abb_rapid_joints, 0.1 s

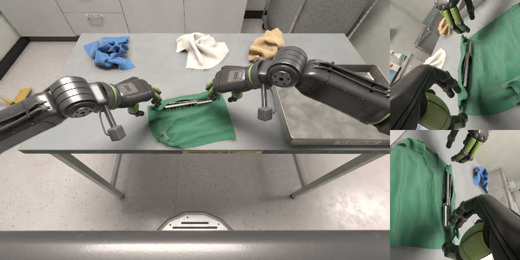R joints 64 47 -71 112 68 -51 -20, 487 -87 881, 35 0 -94, 23 97 8, 34, tips 15 22 124, 23 72 125, 6 71 126, -10 40 66, -21 39 59. L joints 48 58 -58 127 48 -52 12, 450 141 877, 30 -1 -96, -60 77 -20, 35, tips 15 -22 124, 24 -71 125, 6 -72 125, -10 -40 66, -22 -39 59. Torso joints 372. Base. Head 0 58. Camera 91 0 1326, 53 0 -85, 0 -100 0
T_ROB_R: MoveAbsJ [64.0,46.9,-70.6,111.8,67.8,-50.8,-19.9], vmax, fine, tool0;
T_ROB_R: g_MoveTo 34.1;
T_ROB_R: Set_thumb [15.4,22.4,124.1];
T_ROB_R: Set_index [23.4,71.6,125.3];
T_ROB_R: Set_middle [6.1,71.4,125.7];
T_ROB_R: Set_ring [-9.8,40.3,65.7];
T_ROB_R: Set_little [-21.0,39.2,59.4];
T_ROB_L: MoveAbsJ [47.5,58.1,-58.3,126.6,47.8,-51.9,11.8], vmax, fine, tool0;
T_ROB_L: g_MoveTo 34.6;
T_ROB_L: Set_thumb [14.9,-21.8,124.0];
T_ROB_L: Set_index [23.9,-71.3,125.3];
T_ROB_L: Set_middle [6.1,-71.5,125.2];
T_ROB_L: Set_ring [-10.1,-39.9,66.0];
T_ROB_L: Set_little [-21.6,-39.4,59.3];
Set_torso [371.9];
Set_base [0.0,0.0,0.0];
Set_head [-0.1,58.0];

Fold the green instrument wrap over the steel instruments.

T_ROB_R: MoveAbsJ [66.3,46.9,-70.2,109.1,79.4,-54.9,-26.8], vmax, fine, tool0;
T_ROB_R: g_MoveTo 34.0;
T_ROB_R: Set_thumb [15.4,22.0,124.4];
T_ROB_R: Set_index [23.3,71.5,125.3];
T_ROB_R: Set_ring [-9.8,40.2,65.7];
T_ROB_R: Set_little [-21.6,39.3,59.8];
T_ROB_L: MoveAbsJ [52.5,59.0,-59.5,123.6,63.0,-53.5,1.5], vmax, fine, tool0;
T_ROB_L: g_MoveTo 34.7;
T_ROB_L: Set_thumb [14.8,-21.9,124.0];
T_ROB_L: Set_index [23.8,-71.3,125.1];
T_ROB_L: Set_ring [-10.1,-40.4,65.2];
T_ROB_L: Set_little [-21.4,-39.4,59.3];
Set_base [0.1,0.0,0.0];
